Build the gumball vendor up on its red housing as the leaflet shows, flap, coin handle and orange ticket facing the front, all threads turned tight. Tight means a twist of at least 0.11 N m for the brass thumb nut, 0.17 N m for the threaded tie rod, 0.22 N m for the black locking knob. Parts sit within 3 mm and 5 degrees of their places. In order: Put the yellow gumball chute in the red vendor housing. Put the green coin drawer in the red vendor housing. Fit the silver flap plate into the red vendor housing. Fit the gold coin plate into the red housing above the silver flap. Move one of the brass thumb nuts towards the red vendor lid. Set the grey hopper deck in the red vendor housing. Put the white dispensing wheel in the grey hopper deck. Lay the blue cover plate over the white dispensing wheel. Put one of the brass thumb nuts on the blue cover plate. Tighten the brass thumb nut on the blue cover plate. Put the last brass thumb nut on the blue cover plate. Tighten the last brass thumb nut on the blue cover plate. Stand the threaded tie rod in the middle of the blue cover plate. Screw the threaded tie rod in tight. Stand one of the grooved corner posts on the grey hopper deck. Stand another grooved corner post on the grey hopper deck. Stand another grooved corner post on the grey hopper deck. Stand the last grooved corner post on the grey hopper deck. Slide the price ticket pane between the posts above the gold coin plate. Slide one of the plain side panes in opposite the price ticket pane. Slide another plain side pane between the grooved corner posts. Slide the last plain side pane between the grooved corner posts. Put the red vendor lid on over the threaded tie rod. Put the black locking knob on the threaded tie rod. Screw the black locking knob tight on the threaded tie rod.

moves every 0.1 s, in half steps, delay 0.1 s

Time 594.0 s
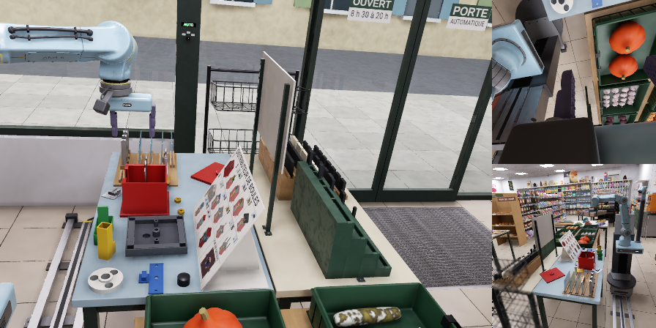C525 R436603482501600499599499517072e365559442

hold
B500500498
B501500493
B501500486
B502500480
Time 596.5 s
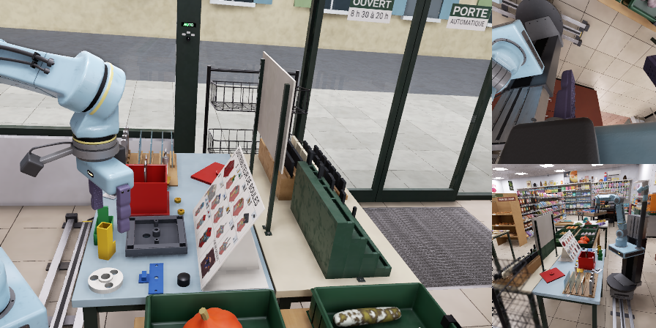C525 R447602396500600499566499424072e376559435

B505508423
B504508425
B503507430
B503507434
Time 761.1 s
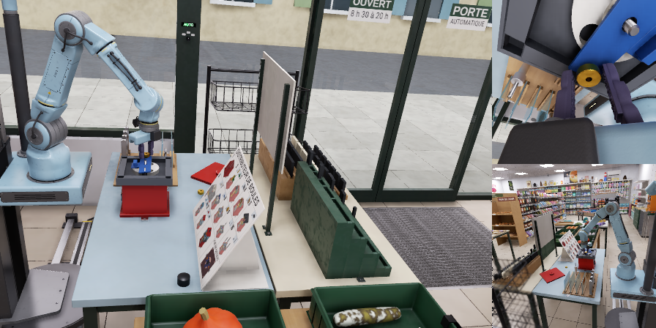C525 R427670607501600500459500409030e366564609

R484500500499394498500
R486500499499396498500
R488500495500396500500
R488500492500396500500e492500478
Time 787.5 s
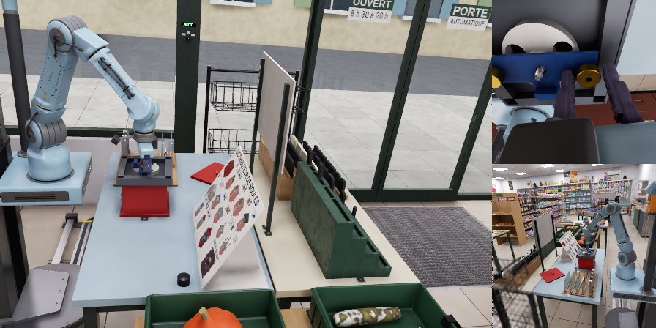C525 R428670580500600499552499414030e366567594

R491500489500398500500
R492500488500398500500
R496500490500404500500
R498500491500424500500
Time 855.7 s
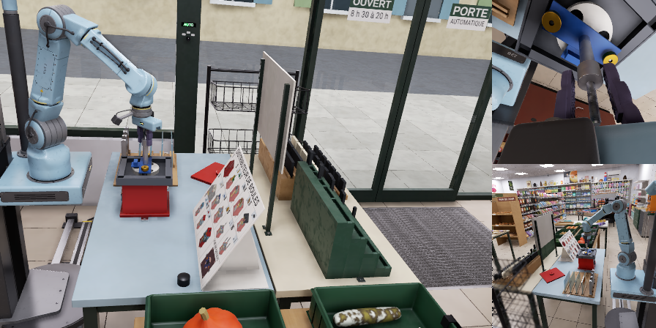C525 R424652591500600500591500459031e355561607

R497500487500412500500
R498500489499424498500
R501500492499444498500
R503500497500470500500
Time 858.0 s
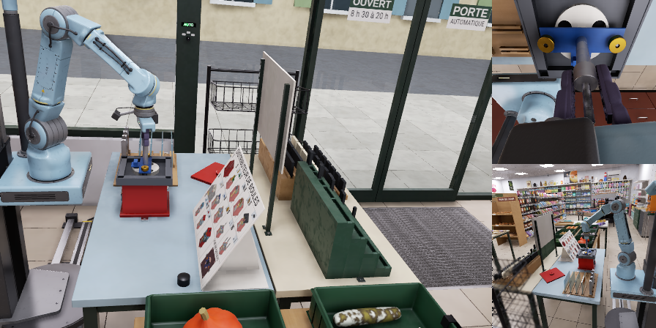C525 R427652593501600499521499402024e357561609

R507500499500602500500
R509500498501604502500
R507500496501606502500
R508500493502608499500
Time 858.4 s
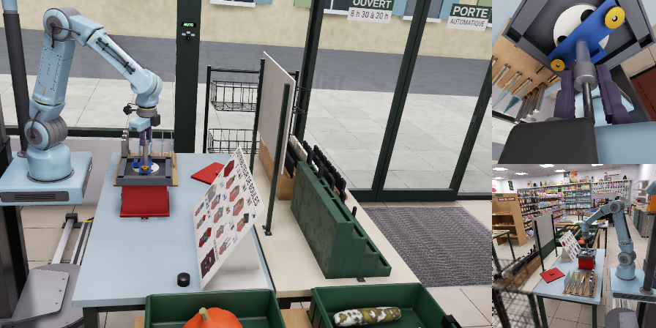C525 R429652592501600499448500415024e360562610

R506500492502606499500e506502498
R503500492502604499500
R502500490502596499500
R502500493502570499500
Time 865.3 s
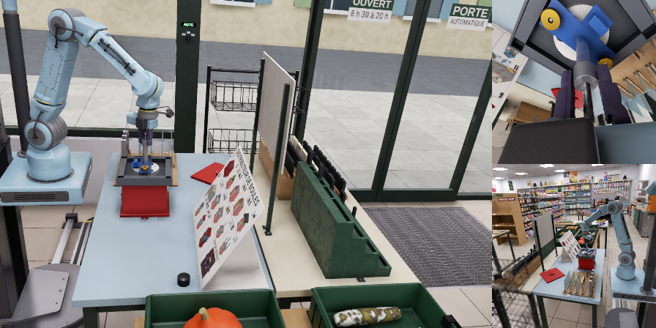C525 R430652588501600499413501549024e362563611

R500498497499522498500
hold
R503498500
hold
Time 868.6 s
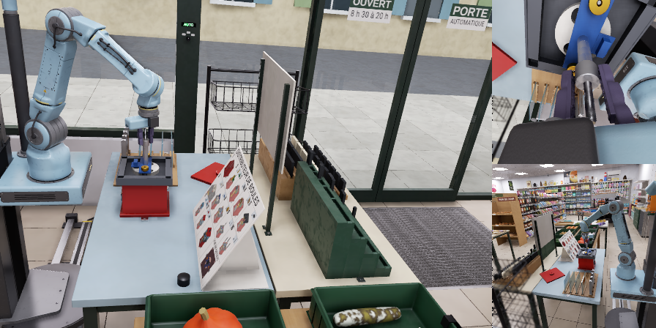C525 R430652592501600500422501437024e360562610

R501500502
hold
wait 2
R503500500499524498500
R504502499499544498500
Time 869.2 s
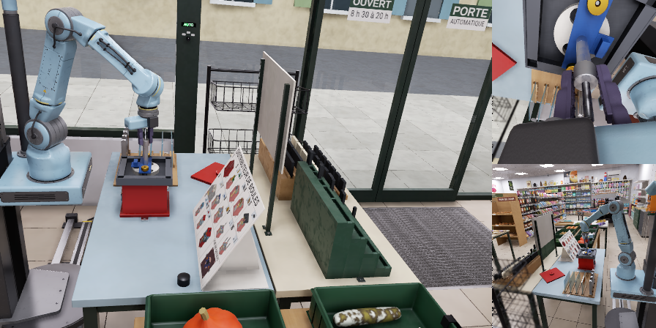C525 R430652591501600500421501439024e360562610

R504502499500548500500
R505502496501544502500
R503500497502538499500e502502493
R503500500502530499500
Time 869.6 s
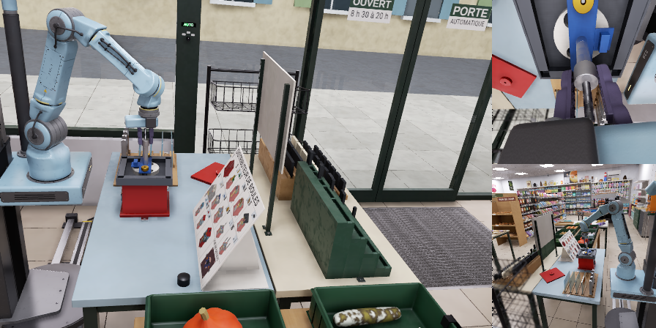C525 R431652591501600499404500470024e361562610

R503500500
R503500500502506499500
hold
hold
R503500500500516500500
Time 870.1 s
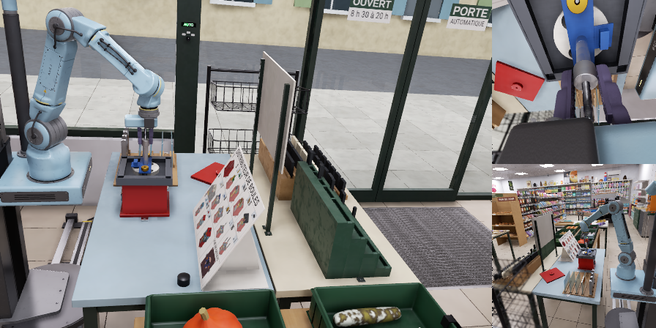C525 R431652590501600499403501477024e361563610

R504502499502528499500
R503502500502522499500
R503500500
hold
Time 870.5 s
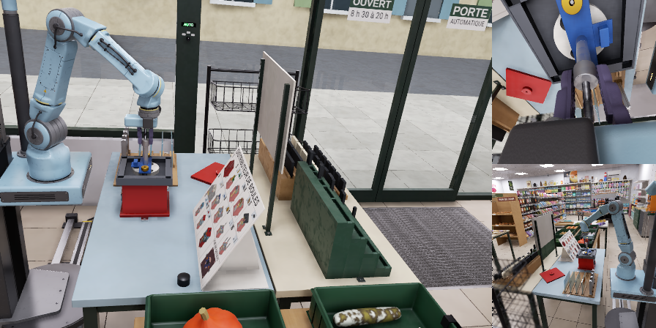C525 R431652590501600499401501490024e361563610

hold
R504502499502518499500
R503502497502530499500
R503502500499522498500
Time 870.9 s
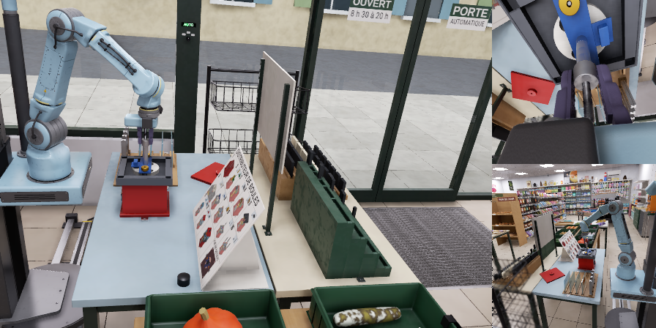C525 R431652590501600499400501498024e361563610

hold
hold
R503500500502516499500
R503500497502528499500
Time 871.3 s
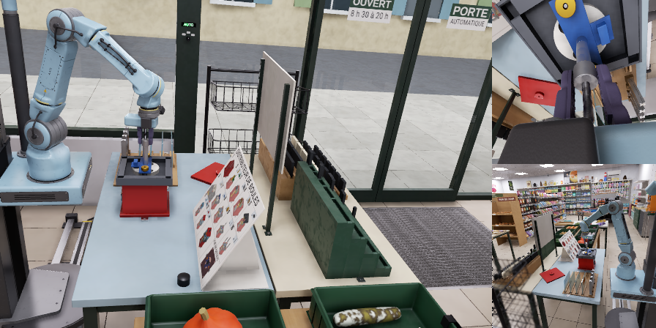C525 R431652590501600499400501507024e361563610

R503500497502520499500
R503500500502508499500
hold
hold
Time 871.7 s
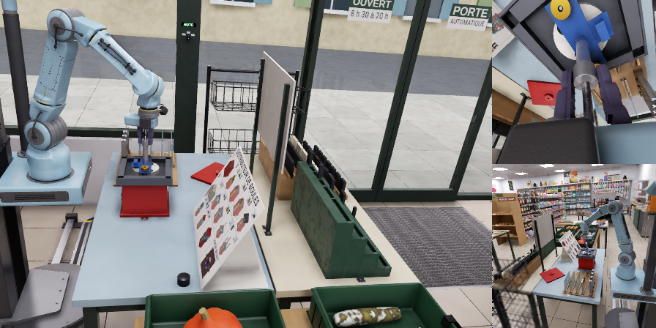C525 R431652589501600499401501516024e361563610

R504500499502516499500
R503500497502528499500
R503500497499522498500
hold
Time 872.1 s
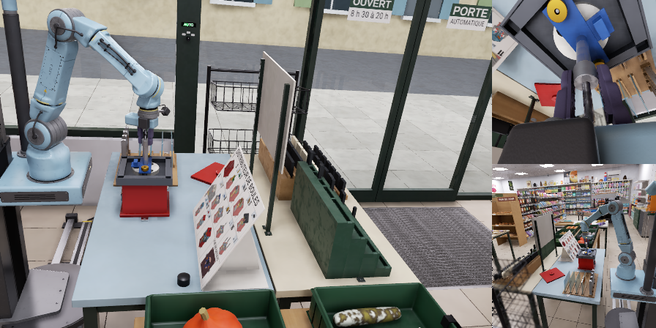C525 R431652589501600499404501528024e361563610

hold
R504500499502518499500
R503500497502532499500
R503500497502534499500
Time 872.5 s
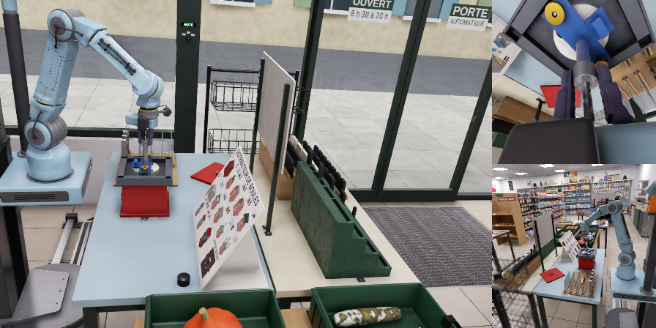C525 R431652589500600499408501540024e362563611

R502500496500530497500
R502500496500520497500
hold
hold
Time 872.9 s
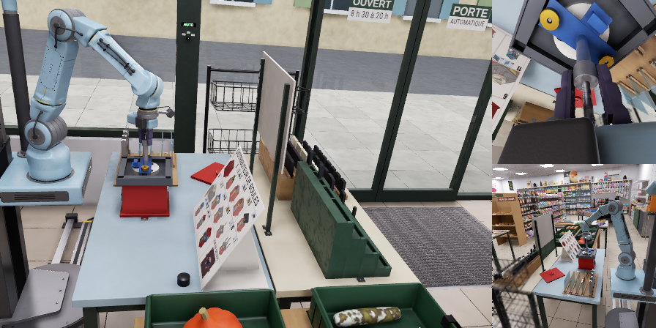C525 R430652588501600500414501552024e361563611

R503500497499514498500
R502500496499526498500
R502500499500520500500
R502500499500508500500
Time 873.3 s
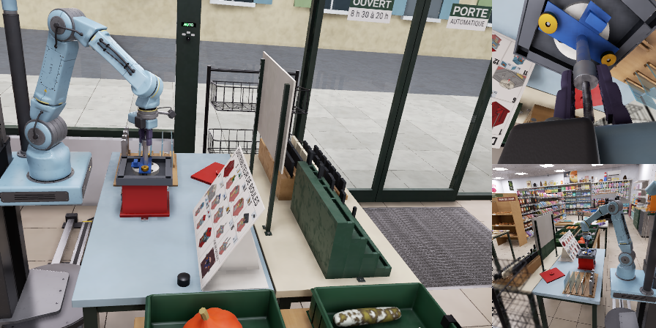C525 R430652588501600499421501561024e361563611

hold
R503500497499502498500
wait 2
R502500496499516498500
R500500494499528498500
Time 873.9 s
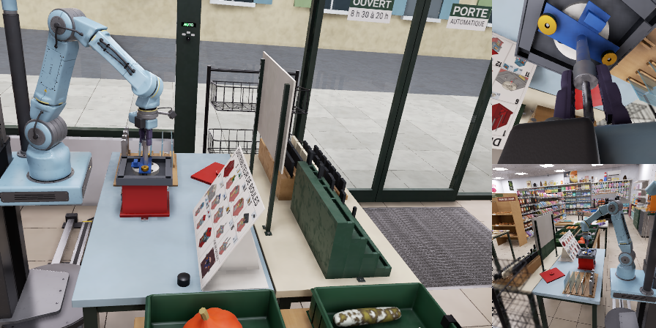C525 R430652588501600499422501563024e362563611

R500500497499522498500
hold
hold
R502500496500516500500
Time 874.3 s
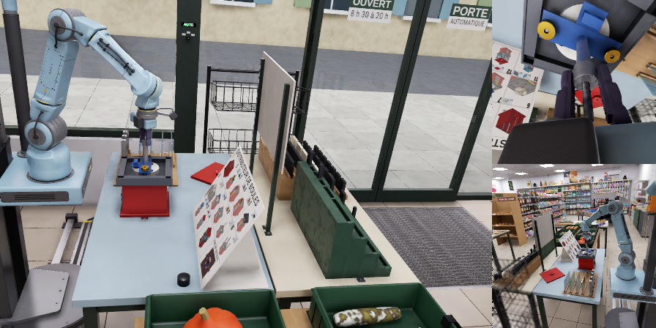C525 R430652588501600499430502572024e361563612

R502500496502528499500
R500500497500522497500
hold
R500500497500502500500
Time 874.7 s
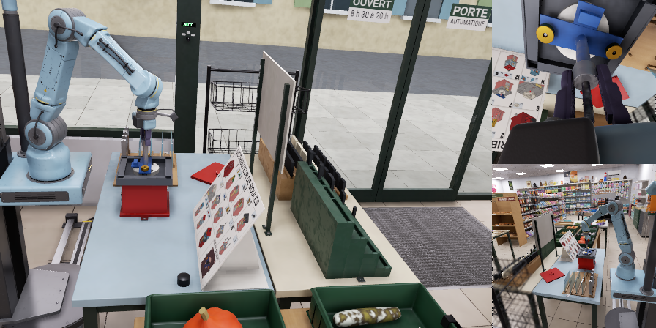C525 R430652587501600499440501580024e361563612

hold
hold
R503500495500500500510
R505500493498496501507
R506500498498478501500
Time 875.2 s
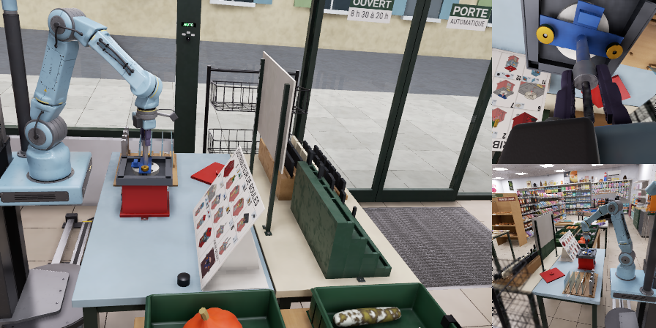C525 R430652587501600499440501580030e362563612

R505500503500456500500
R505500506500428500500
R506500510500406500500
R505500515500400500500
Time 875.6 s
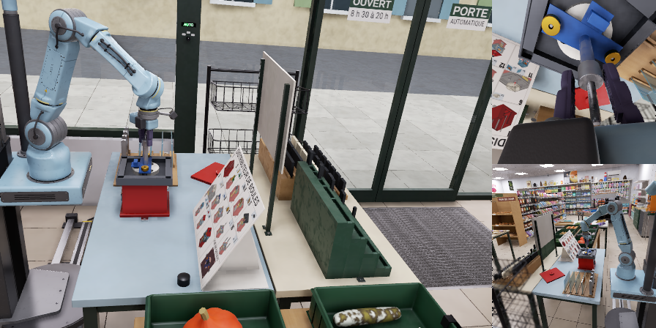C525 R431652588501600499413501549031e362563611

R502500514500398500500
R499500514499396498500
R496500514497400500500
R496500511498416501500
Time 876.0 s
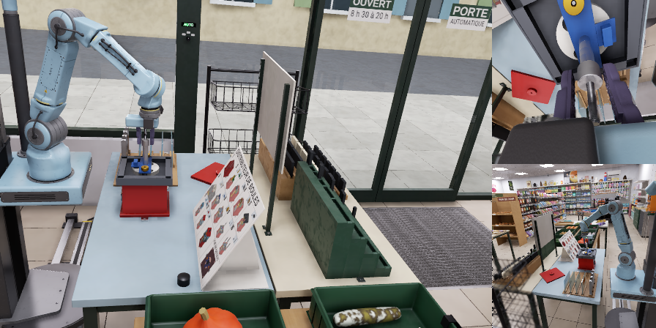C525 R431652591502600499403501474031e361563610

R497502508500440500500
R496502501500468500500
R495500497500490500469
hold
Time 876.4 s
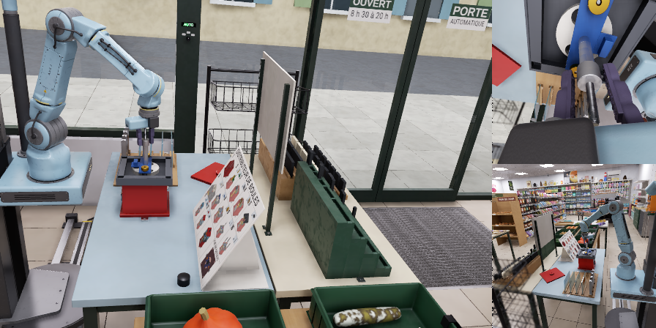C525 R431652592501600499420501440030e360562610

hold
hold
R501500502
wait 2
R503500500500524500500
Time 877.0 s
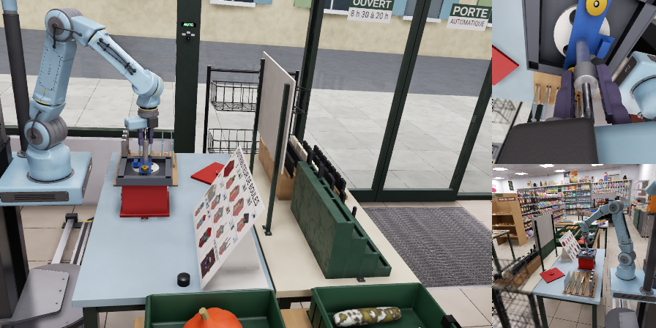C525 R430653591501600499420501440024e360562610

R504498499500546500500
R503498497500550500500
R503500497502544499500
R503500497502536499500
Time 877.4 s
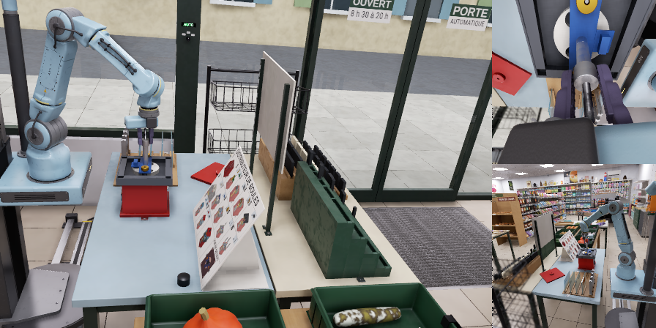C525 R431652591501600498406500465024e361562610

R503500497502528499500
R503500500500516500500
R501500502500508500500
hold
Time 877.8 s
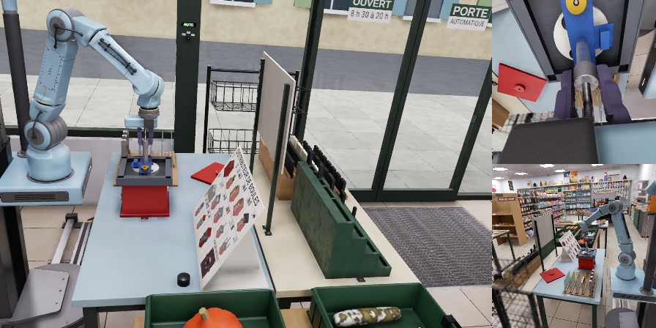C525 R431652590501600499402501480024e361563610

hold
R503500500502514499500
R503500500502526499500
R503500500502522499500
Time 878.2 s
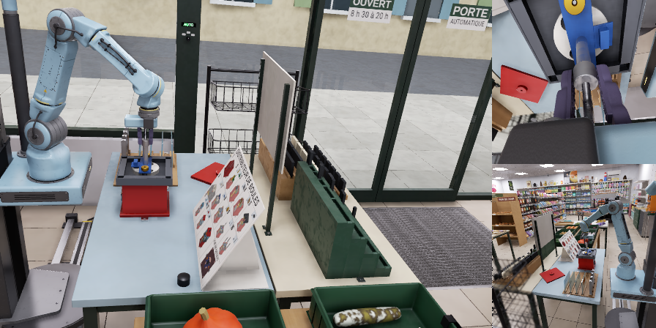C525 R431652590501600499401501488024e361563611

hold
hold
R503498497500516500500
R503498497500528500500
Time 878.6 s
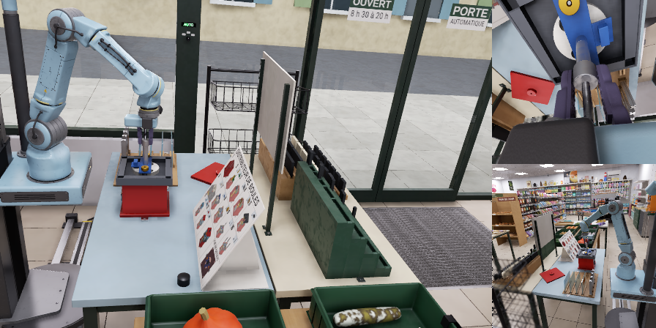C525 R431652590501600499400501495024e361563611

R503498497502520499500
R503498500
hold
hold
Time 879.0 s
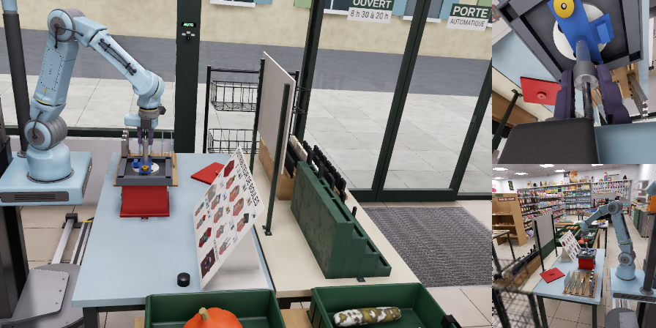C525 R431652590501600499400501507024e362563611

R503498500499516498500
R503498497499528498500
R503498497499522498500
hold
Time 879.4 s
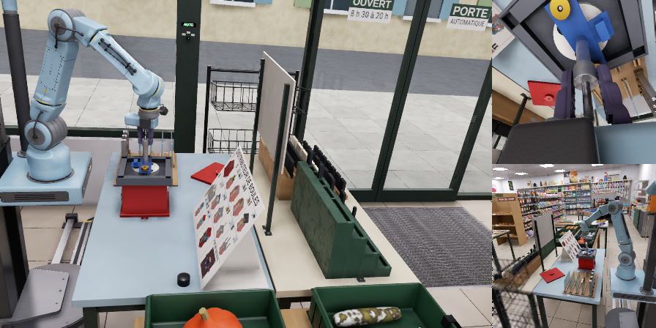C525 R431652589501600498402501520024e362563611

R503498500502502499500
hold
hold
R503498497499516498500
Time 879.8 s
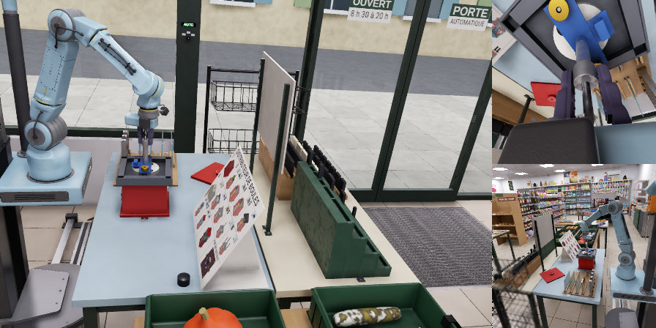C525 R431652589501600499402501520024e362563611

R502498496500532497500
R502498496502534499500
R502498496502528499500
R502498499499518498500
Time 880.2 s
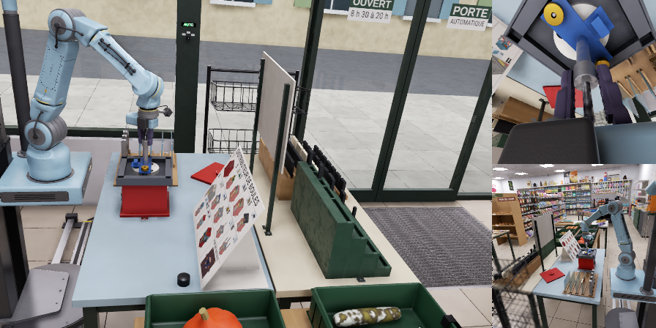C525 R430652588501600499409501541024e362563611

R503498500
hold
hold
R503498500502516499500e499500493
R502498499502528499500
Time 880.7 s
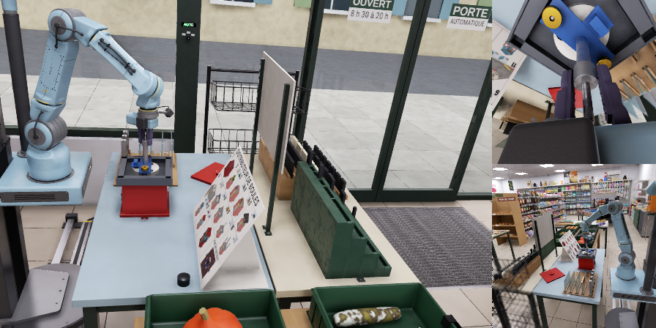C525 R430652588501600499411501545024e362563611

R503498497502520499500
hold
hold
R500498497499516498500
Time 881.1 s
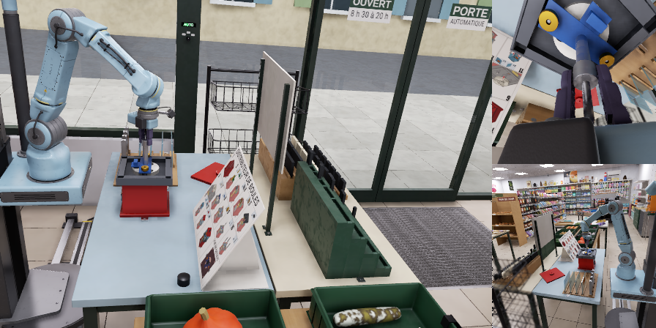C525 R430652588501600499416501554024e362563611

R499498496499528498500
R500498497499522498500
hold
hold
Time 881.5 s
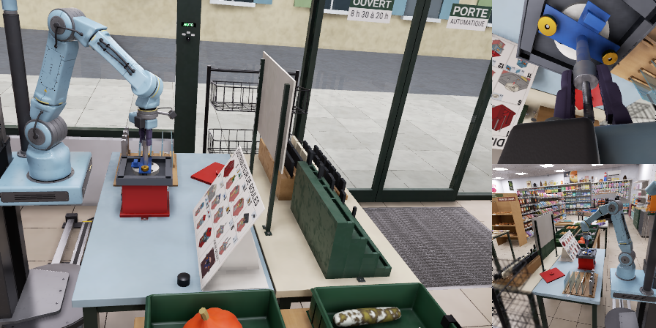C525 R430652588501600499424501565024e361563611

R500500497500514500500
R499500496500526500500
R500500497502522499500
hold
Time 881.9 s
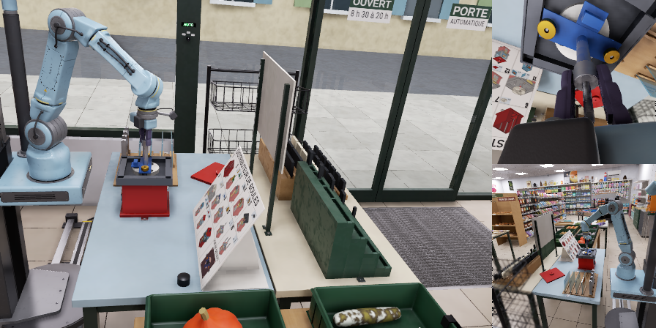C525 R430652587500600499431501572024e361563611

hold
R500500497499514498500
R500500497499526498500
R500500497500520500500
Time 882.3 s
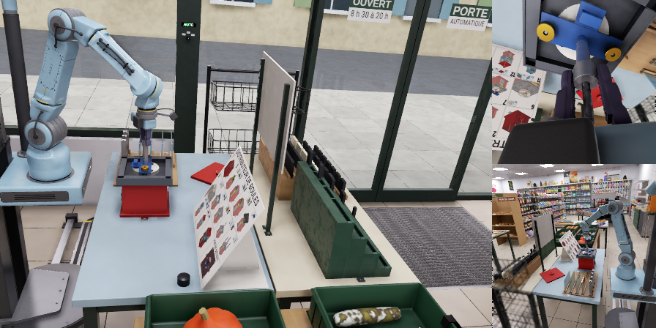C525 R430652587501600499439501579024e361562612

R500500497500508500500
hold
hold
R500500497499516498500
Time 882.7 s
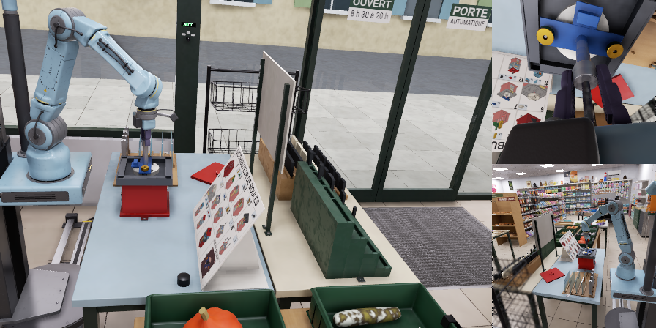C525 R429652587501600499444501583024e361562612

R499500496497528500500
R500500497498520501500
hold
hold
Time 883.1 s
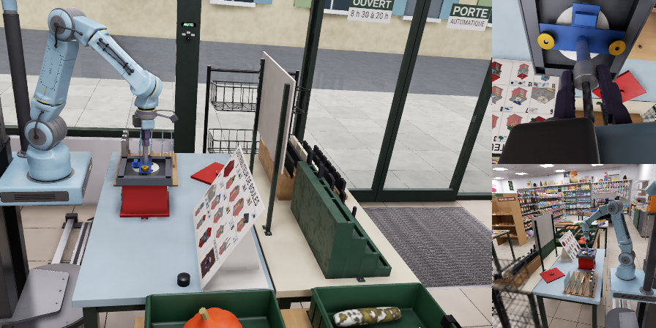C525 R429652587500600498454501589024e361563612

R500500497500516497500
R499500496500528497500
R499500496499522498500
hold
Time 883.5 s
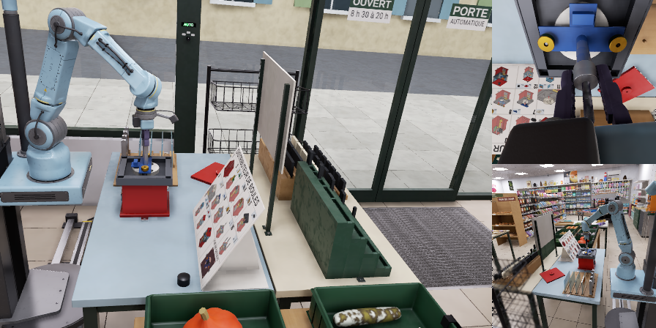C525 R429652587501600499465501594024e361562612

hold
R500502494500500500510
R502502493500496500507
R505502493500478500500
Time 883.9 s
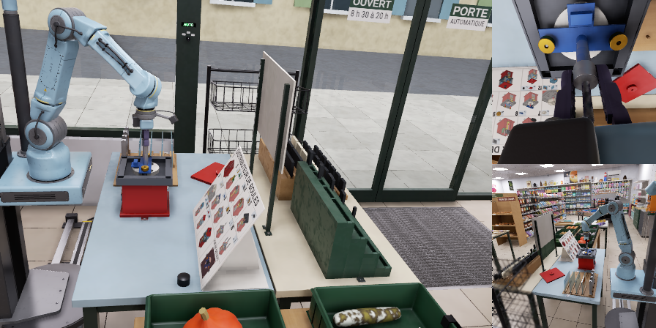C525 R429652586501600499467501594027e361563612

R507500502500456500500
R508498506500428500500
R509500511500406500500
R508500512499396498500
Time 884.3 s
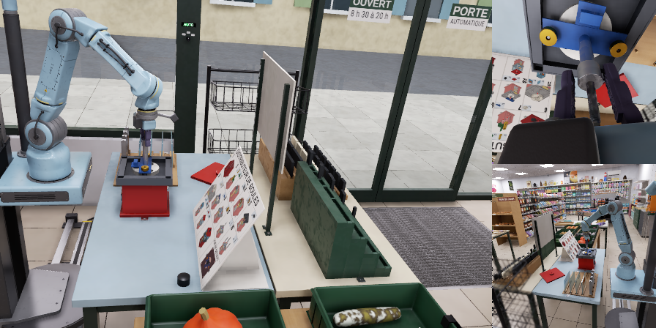C525 R430652587501600499432501573031e362563611

R508500512497398500500
R504500510498418501500
R501500507500442500500
R497500503500470500500
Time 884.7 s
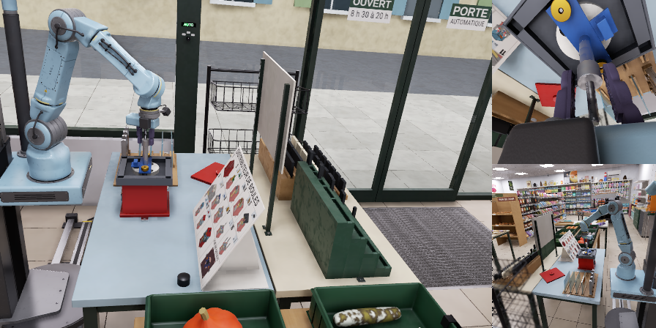C525 R432652589501600499401501514031e362563610

R494500502500490500469
hold
hold
hold
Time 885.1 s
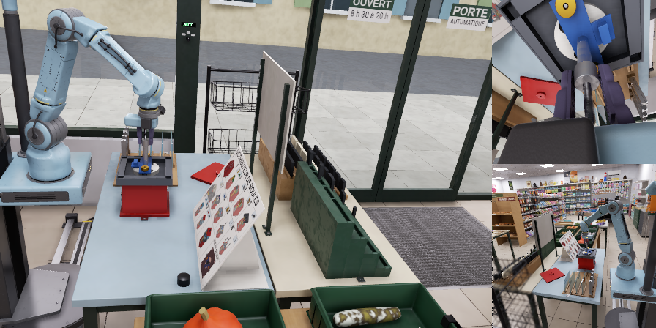C525 R431653590501600499400501505024e361563610

hold
hold
R503500497500522500500
R502498496500544500500
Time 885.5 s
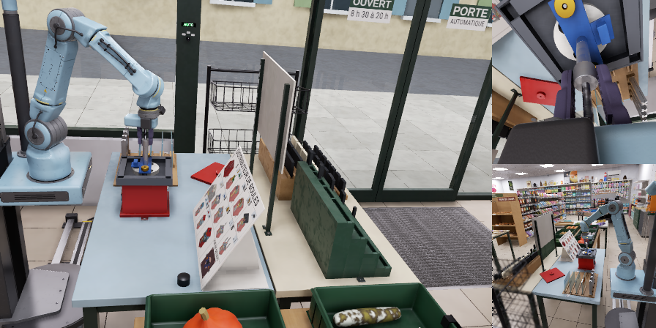C525 R431653589501600499401501511024e361563610

R502498496500548500500
R502498496502544499500
R500500494502538499500
R500500497499528498500
